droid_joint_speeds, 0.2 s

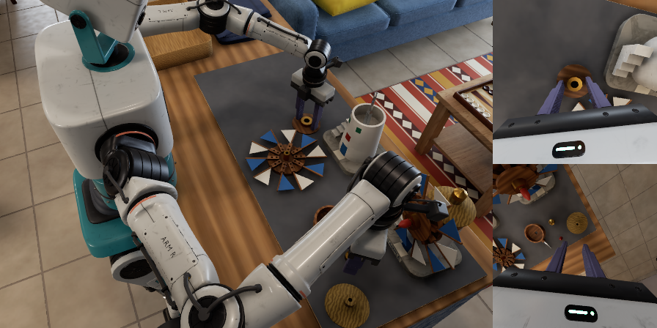R joints 136 82 -118 99 -81 106 57, 380 -481 1069, 0 0 -100, -64 -76 0, 38. L joints 87 1 -109 44 102 -75 62, 590 45 850, 0 0 -100, 34 -94 0, 54. Torso joints 379. Base. Camera 78 -693 1770, 23 56 -79, 92 -38 -1

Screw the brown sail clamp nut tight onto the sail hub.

[0.00, 0.00, 0.00, 0.00, 0.00, 0.00, 0.00, 0.70, 0.00, 0.00, 0.00, 0.00, 0.00, 0.00, 0.00, 0.87, 0.000, 0.000, 0.000, 0.00]
